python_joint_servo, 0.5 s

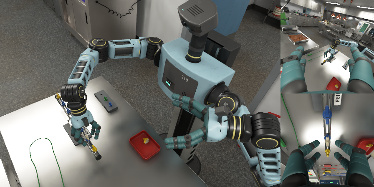R joints 95 27 -92 75 -73 79 47, 553 -59 972, 0 31 -95, -100 0 0, 37, tips 18 -26 131, 19 27 131, -19 27 131, -19 -27 131. L joints 34 64 21 123 -68 71 -80, 414 232 1291, 60 -78 -19, -74 -63 24, 112, tips 19 66 131, 19 -66 131, -19 -66 131, -19 66 131. Torso joints 657. Base. Camera 723 439 1738, -47 -53 -70, -79 61 6
right.servo_j([1.666, 0.468, -1.598, 1.302, -1.278, 1.373, 0.819])
right.gripper.move(0.037)
right.move_thumb(0.018, -0.026, 0.131)
right.move_index(0.019, 0.027, 0.131)
right.move_middle(-0.019, 0.027, 0.131)
right.move_ring(-0.019, -0.027, 0.131)
left.servo_j([0.601, 1.110, 0.370, 2.150, -1.186, 1.241, -1.395])
left.gripper.move(0.112)
left.move_thumb(0.019, 0.066, 0.131)
left.move_index(0.019, -0.066, 0.131)
left.move_middle(-0.019, -0.066, 0.131)
left.move_ring(-0.019, 0.066, 0.131)
torso.move(0.657)
base.move(0.000, 0.000, 0.000)

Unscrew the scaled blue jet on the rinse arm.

right.servo_j([1.650, 0.473, -1.605, 1.310, -1.288, 1.355, 0.818])
right.gripper.move(0.019)
right.move_thumb(0.018, -0.017, 0.131)
right.move_index(0.019, 0.018, 0.131)
right.move_middle(-0.019, 0.017, 0.131)
right.move_ring(-0.019, -0.017, 0.131)
